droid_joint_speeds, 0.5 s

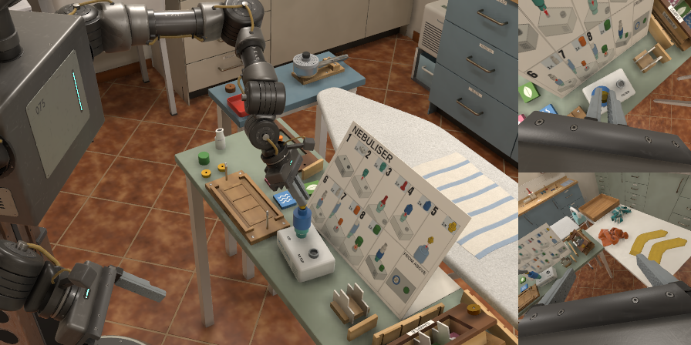R joints 31 106 -21 143 -41 -18 -52, 449 -424 470, 81 15 -56, 16 -99 -2, 110. L joints 86 33 -109 104 -52 -34 -36, 597 200 180, 50 -8 -86, -16 -99 0, 11. Torso joints 917. Camera 705 -917 1213, -14 75 -65, 98 18 -1

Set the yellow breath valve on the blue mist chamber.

[0.00, 0.00, 0.00, 0.00, 0.00, 0.00, 0.00, 0.00, -0.06, -0.01, -0.01, -0.05, 0.07, -0.02, -0.06, 0.92, 0.000]
